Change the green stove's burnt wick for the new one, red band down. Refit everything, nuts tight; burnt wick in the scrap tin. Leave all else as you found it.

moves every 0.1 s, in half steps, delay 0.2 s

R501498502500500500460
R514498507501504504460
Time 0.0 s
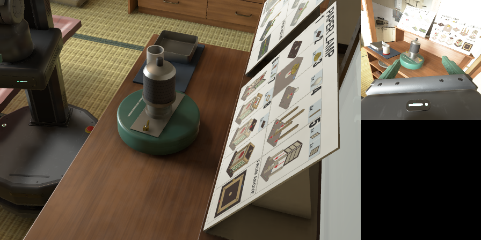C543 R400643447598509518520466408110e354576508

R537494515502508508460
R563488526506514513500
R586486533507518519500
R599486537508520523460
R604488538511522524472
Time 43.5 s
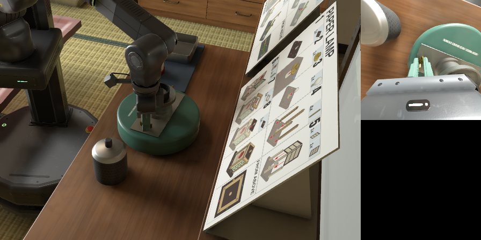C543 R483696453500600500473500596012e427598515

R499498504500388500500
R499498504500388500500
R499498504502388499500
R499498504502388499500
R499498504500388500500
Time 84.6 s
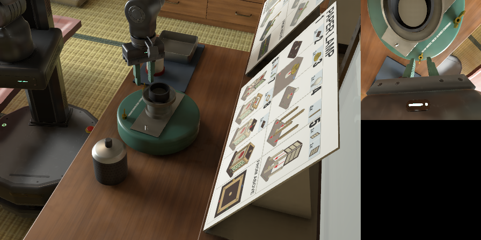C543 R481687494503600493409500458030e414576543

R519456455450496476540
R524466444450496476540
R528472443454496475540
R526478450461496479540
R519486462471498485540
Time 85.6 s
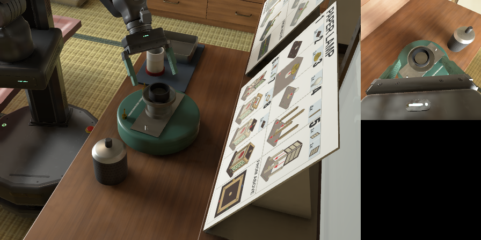C543 R490673476532572439411501454110e409573545

R504520491
R507540481
R510548477
R510544477
R507536481
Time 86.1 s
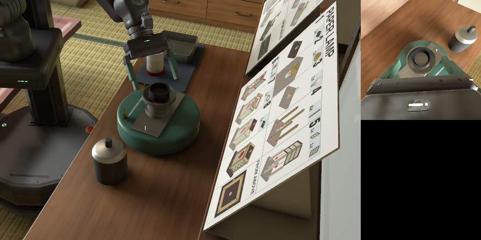C543 R491679474532572438411500454110e414576541

R505526488
R500512494
hold
hold
R498498501500500500474
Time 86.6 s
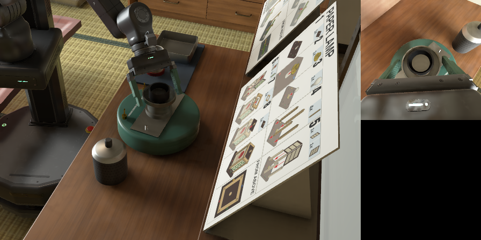C543 R493686470532572438411500454110e418580537

hold
hold
hold
hold
hold
hold
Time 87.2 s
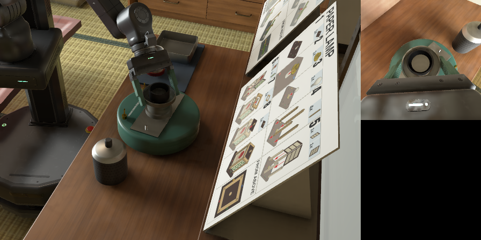C543 R493686470532572438411500454093e418580537

hold
R498474501
R498448501
R499428502
R499422502
R499420502
R501426504
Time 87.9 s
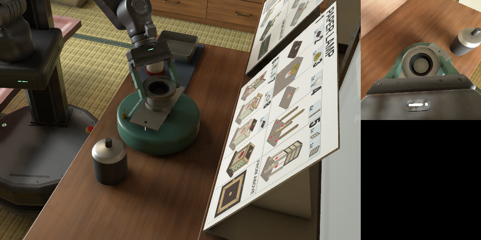C543 R493675470532572438411500454093e412575542

R509442512500498500500
R523460525
R547476550500496500500
R567484571498494499500
R579492584498494499500
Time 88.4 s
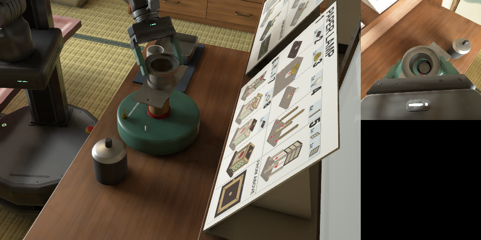C543 R497660474533572439412500453093e409572547

R582498588500494500500
R582498590502494499500
R580498588499494498500
R580502588499494498500
R579512584500494500500
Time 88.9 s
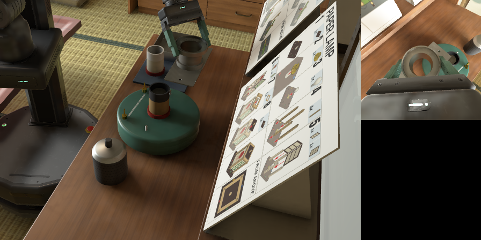C543 R519659497536572441414500448093e421578556

R570538574500494500500
R555566560499492498500
R533592537499492498500
R512608515500494500500
R501614504502494499500
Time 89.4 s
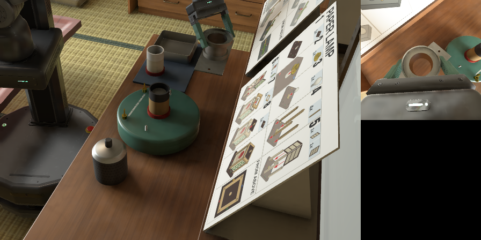C543 R538671517540571442418500443093e435589563

R498606499502494499500
R496578499500496500500
R496552499
R496532499500498500500
R498522499
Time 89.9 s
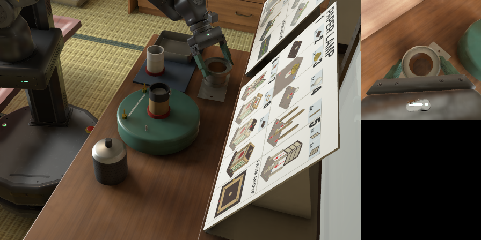C543 R539697518542572444420500440093e444599561

R498510501
R498502501
hold
hold
R498500499500500500517
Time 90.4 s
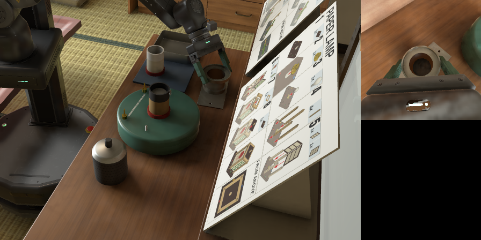C543 R539701518542572445421500439093e446600560

hold
hold
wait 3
R497486503
R492462508
R489444511
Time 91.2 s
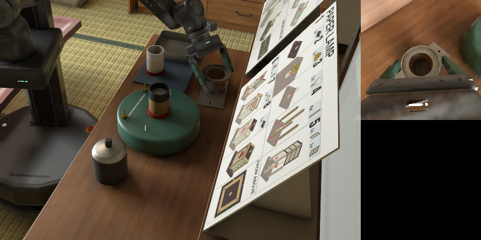C543 R539701518542572445421500439110e445600560

R487436512
R484446502500502500500
R477460485500504500500
R461468465502504499472
R441464443502506499500
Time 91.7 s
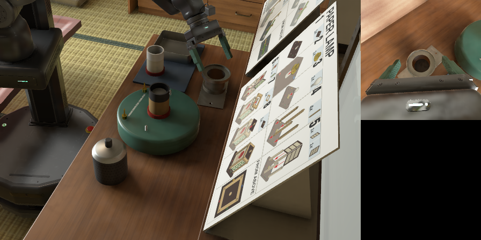C543 R536688519542572444420500440110e438591562

R425460431501508502500
R420460424501508502500
R417460423500508500500
R417460421500508500500
R417460423501508502500
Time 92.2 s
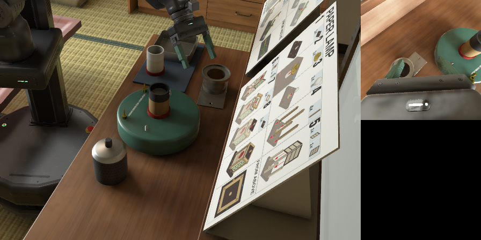C543 R518678503538572443417500445082e423580554

R417462423501508502500
R420468426500508500500
R425478431500508500500
R442494445501508502500
R464512468501506502500
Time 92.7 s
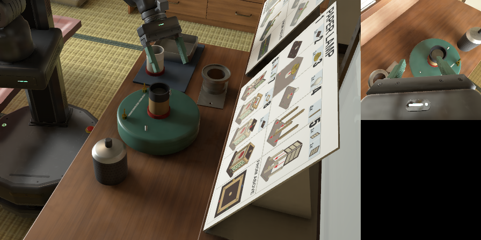C543 R496668482534573441413501451082e408572548

R484516488
hold
hold
hold
R504520491
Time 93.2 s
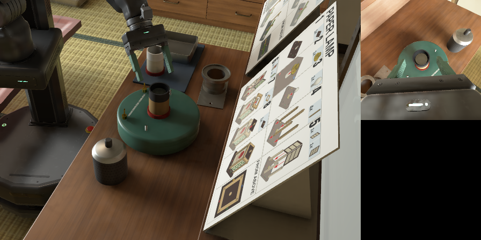C543 R490671476532573440412500453082e408572546

R509540481
R512548476
R508544477499500498500
R505536482
R505526488
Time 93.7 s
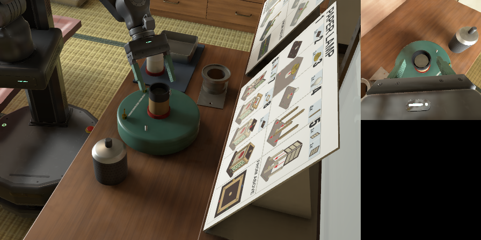C543 R492679472531573440411500454082e414577540

R503512495
hold
hold
R498498501500500500465
hold
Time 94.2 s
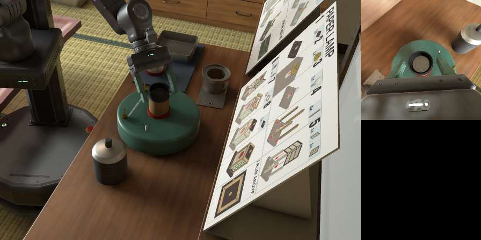C543 R493684470532573439411500454082e417579538

hold
hold
hold
hold
hold
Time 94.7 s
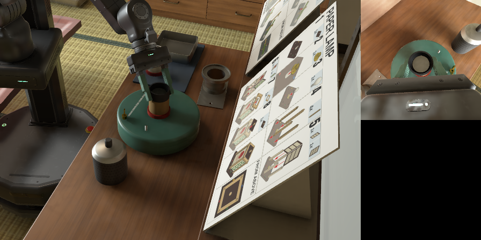C543 R493684470532573440411500454056e417579538

hold
R498472501
R498446501
R498430501
R498428501
R499432504
R501442510500498500500
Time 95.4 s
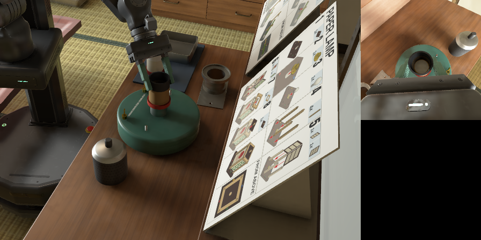C543 R493670470532573440411500453056e411574542

R503460534500492500500
R506480567500486500500
R510494597500482500500
R512506615500478500500
R512510621500478500500
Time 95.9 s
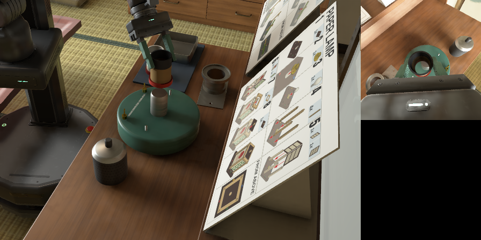C543 R495662483537573443416500446056e404569550

R512512623502478499500
R511514624502480499500
R511514624500480500500
R512514623500478500500
R512514623502478499500
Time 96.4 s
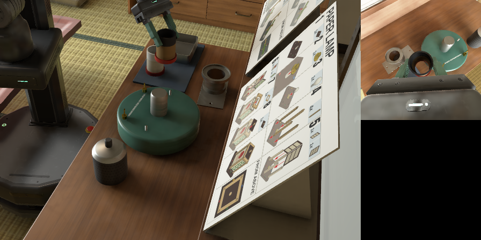C543 R498665517548573451428500430056e400567561

R512514621502478499500
R512514623502478499500
R512516623502478499500
R510518622502478499500
R510530613500478500500
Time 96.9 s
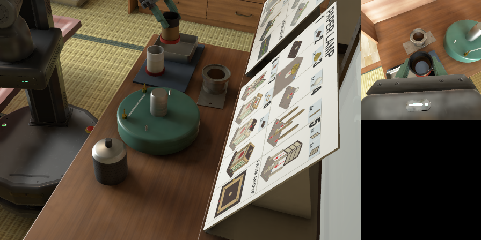C543 R502669550557573461444500417056e400567570

R510542597500478500500
R506546561502482501500
R503540526502488501500
R500526506502494499500
hold
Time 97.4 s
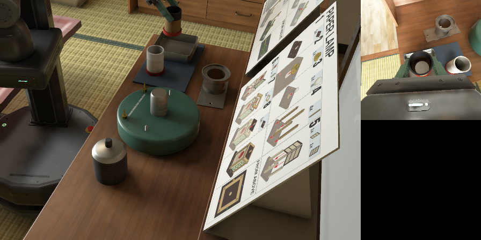C543 R505679571562573471458500409056e407570576

hold
hold
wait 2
R499500496
hold
hold
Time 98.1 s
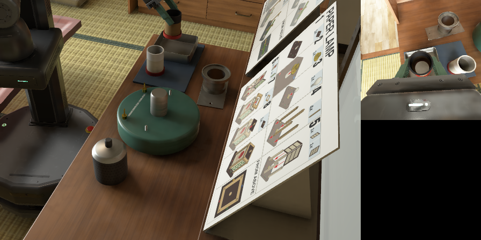C543 R505680571562573472459500409056e408571576

hold
R507522494
R515548488
R515560488
R509558494
R501544498
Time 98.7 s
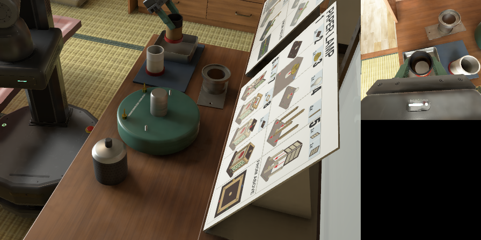C543 R507687570562573472459500409056e416575575

R498526499
R498510499
hold
hold
R498500499500500500519
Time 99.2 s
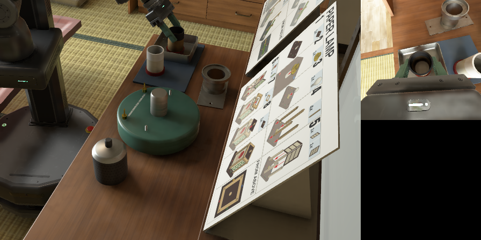C543 R508696569562573472459500409056e421578574

hold
hold
hold
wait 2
R496484499
R490462503
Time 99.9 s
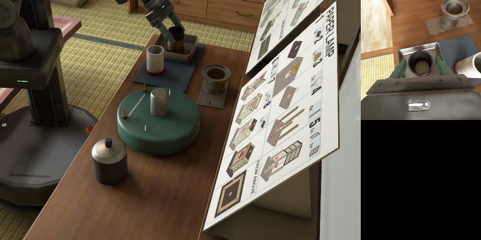C543 R508696569562573472459500409075e421578574

R485444504
R483438505500502500500
R480448495500504500500
R477470477500508500500
R464490452500514500507
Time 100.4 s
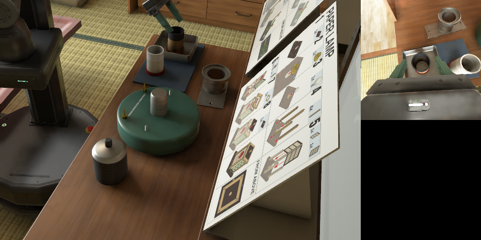C543 R504683570562573471458500409075e410572575

R447500425501518502500
R434504410501520502500
R433506406500522500500
R444506422500520500500
R458504443501514502500
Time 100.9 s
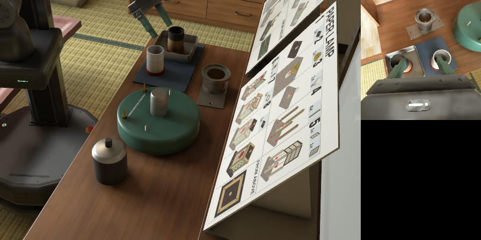C543 R490683551556574462444500417082e403568568

R474502466500508500500
hold
hold
R498500501
hold
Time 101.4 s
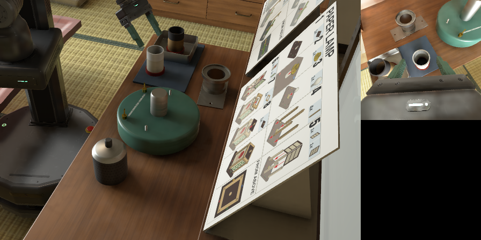C543 R484684543553574459438500421082e400567565

hold
R506518492501500502500
R512538484
R518548481
R518546483
R513536488
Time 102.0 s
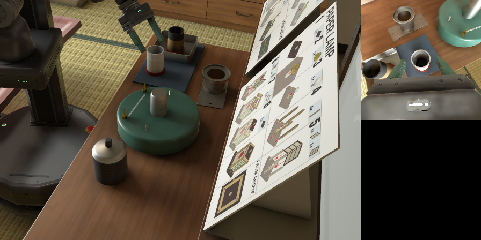C543 R487690540552574458438500422082e408570563

R508526492
R503512495
hold
hold
R498500499500500500465
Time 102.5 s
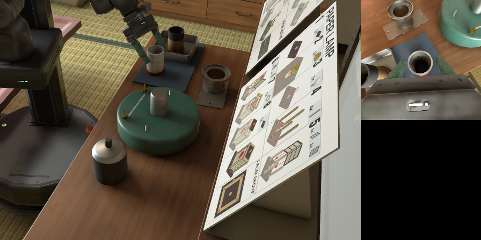C543 R489697538552574459438500422082e415574560

R499500498
hold
R498498501
hold
hold
hold
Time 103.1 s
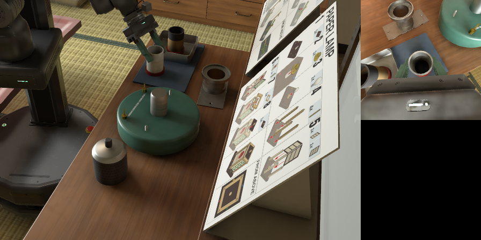C543 R489697538552575459438500422055e415574560

hold
R499472498500502500500
R499444490500504500500
R499426465500510500500
R501422434499516498500
R505428410500518500500
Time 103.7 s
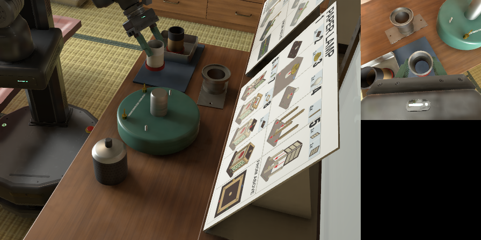C543 R490687535551575457435500424055e407570562

R504440393500518500500
R505448387498518501500
R504450385498518501500
R505450387498516501500
R504450385498516499500
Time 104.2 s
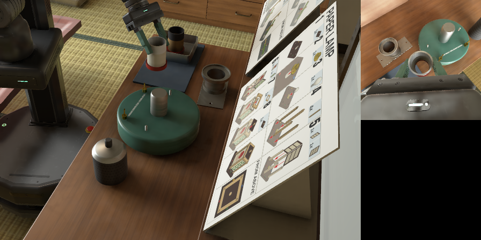C543 R491671507543575450424500435055e400567557

R504450385498518499500
R504456385498518501500
R503474396498518501500
R503494412500516500500
R501514444500514500500
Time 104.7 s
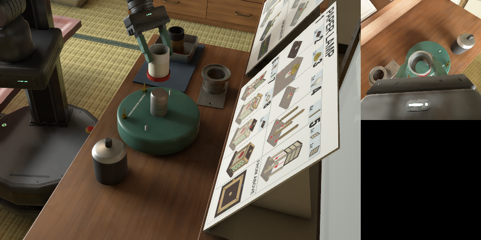C543 R493660478535575444415500447055e403569549

R499526473498510501500
R498518492
hold
R496500501
hold
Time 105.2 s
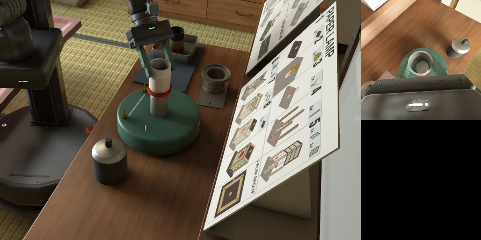C543 R493664470531575441412500453055e408572544

R498502501
R498508501
R499518502499500498500
R499524502
R498528501
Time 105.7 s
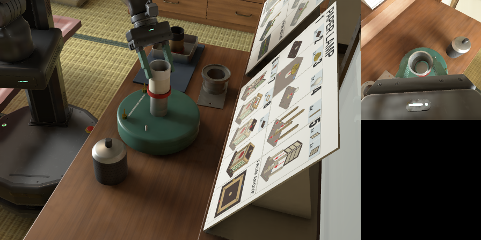C543 R493666470531574441412500453055e409573544

R498540499
R498552501
R498556501
R498550501
R498536501
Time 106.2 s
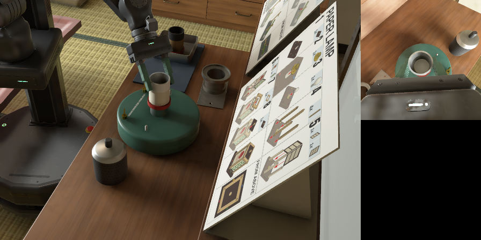C543 R493678470531574441411500453055e414577540

R496524501
hold
R498502501
hold
hold
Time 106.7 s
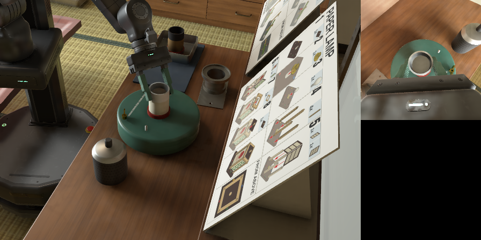C543 R493684470531574441412500453055e417579538

R498498501
hold
hold
hold
R498498501500500500520
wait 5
R497490503
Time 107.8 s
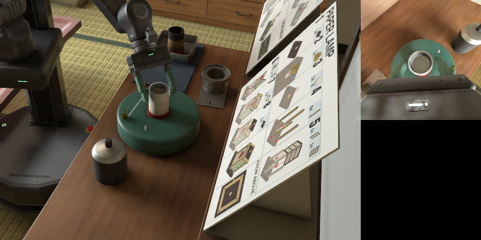C543 R493684470531574441412500453075e417579538

R494470508
R492448515
R492434517
R496438518
R508458521500498500500
